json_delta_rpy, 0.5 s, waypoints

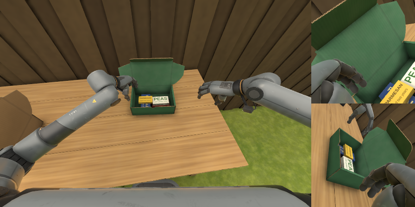R 499 -264 169, 23 3 -97, 49 86 14, 68, tips 17 5 124, 27 89 125, 6 89 125, -16 89 121. L 568 123 149, 9 -13 -99, -94 31 -13, 71, tips 17 -3 124, 28 -90 125, 6 -91 125, -17 -91 121. Base. Head -1 53. Camera 124 -1 641, 60 -1 -80, -1 -100 0

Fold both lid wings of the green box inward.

{"right": {"position": {"x": 30.2, "y": 27.1, "z": 9.9}, "rotation": {"roll": -2.2, "pitch": -8.9, "yaw": 10.6}, "grip": 0.76, "thumb": {"thumb_x": -0.1, "thumb_y": -2.4, "thumb_z": 0.0}, "index": {"index_x": 0.0, "index_y": 1.9, "index_z": 0.0}, "middle": {"middle_x": 0.0, "middle_y": 2.5, "middle_z": 0.0}, "ring": {"ring_x": -0.1, "ring_y": 2.3, "ring_z": 0.0}}, "left": {"position": {"x": 1.7, "y": 59.4, "z": 24.4}, "rotation": {"roll": 7.5, "pitch": -7.5, "yaw": -15.6}, "grip": 0.78, "thumb": {"thumb_x": 0.0, "thumb_y": 1.3, "thumb_z": 0.0}, "index": {"index_x": 0.1, "index_y": -1.7, "index_z": 0.0}, "middle": {"middle_x": 0.0, "middle_y": -2.2, "middle_z": 0.0}, "ring": {"ring_x": 0.0, "ring_y": -2.2, "ring_z": 0.0}}}
